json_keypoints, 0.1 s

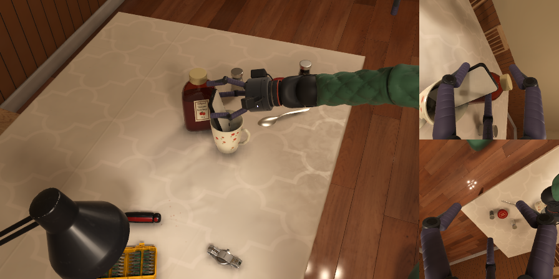R 553 -189 382, 0 0 -100, 0 100 0, 102. L 924 49 178, 96 17 -23, 22 3 97, 79. Camera 566 884 973, 29 -63 -72, -93 -37 -5
{"right": {"points": [553.2, -189.4, 501.7, 553.0, -250.2, 381.6, 552.9, -128.3, 381.8]}, "left": {"points": [809.2, 28.9, 205.1, 935.6, 50.0, 226.2, 913.3, 47.4, 129.7]}}

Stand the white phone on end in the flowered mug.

{"right": {"points": [553.0, -189.4, 501.7, 552.9, -250.3, 381.7, 552.8, -128.3, 381.8]}, "left": {"points": [809.0, 28.8, 199.1, 934.0, 49.8, 214.4, 914.5, 47.5, 129.7]}}
